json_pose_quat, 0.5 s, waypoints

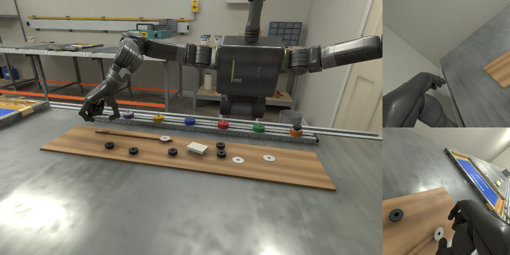R 597 -465 42, 0 0 -100, 50 -86 0, 26, tips 17 18 107, 16 75 107, 6 43 74, -10 40 66, -22 39 60. L 503 382 333, 0 0 -100, -100 0 0, 96, tips 15 12 123, 21 -106 124, 4 -106 125, -13 -107 122, -28 -104 102. Base. Camera 1186 -51 337, -89 -17 -42, -20 98 2
{"right": {"position": [0.597, -0.465, 0.042], "rotation": [0.002, -0.965, -0.261, -0.001], "gripper": 0.026, "thumb": [0.017, 0.018, 0.107], "index": [0.016, 0.075, 0.107], "middle": [0.006, 0.043, 0.074], "ring": [-0.010, 0.040, 0.066], "little": [-0.022, 0.039, 0.060]}, "left": {"position": [0.503, 0.382, 0.333], "rotation": [0.001, 0.707, -0.707, 0.001], "gripper": 0.096, "thumb": [0.015, 0.012, 0.123], "index": [0.021, -0.106, 0.124], "middle": [0.004, -0.106, 0.125], "ring": [-0.013, -0.107, 0.122], "little": [-0.028, -0.104, 0.102]}, "base": [0.000, 0.000, 0.000]}

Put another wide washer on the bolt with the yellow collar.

{"right": {"position": [0.589, -0.467, 0.016], "rotation": [-0.032, -0.940, -0.253, -0.225], "little": [-0.021, 0.039, 0.060]}, "left": {"position": [0.504, 0.382, 0.333]}}
